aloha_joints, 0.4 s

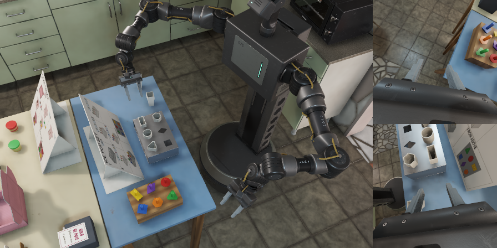R joints 89 56 -99 88 -53 23 -126, 582 -326 139, 15 56 -82, 96 -28 -1, 55. L joints 79 63 -75 101 -66 -24 -61, 621 436 186, 59 -1 -81, -3 -100 0, 57. Torso joints 740. Camera 1089 716 1501, -37 -44 -82, -79 62 2
[1.385, 1.097, -1.303, 1.768, -1.145, -0.414, -1.069, 0.52, 1.559, 0.971, -1.731, 1.530, -0.921, 0.400, -2.194, 0.50, 0.740]

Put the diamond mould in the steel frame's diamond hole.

[1.384, 1.096, -1.303, 1.767, -1.145, -0.414, -1.070, 0.52, 1.573, 0.954, -1.750, 1.463, -0.943, 0.453, -2.264, 0.50, 0.740]
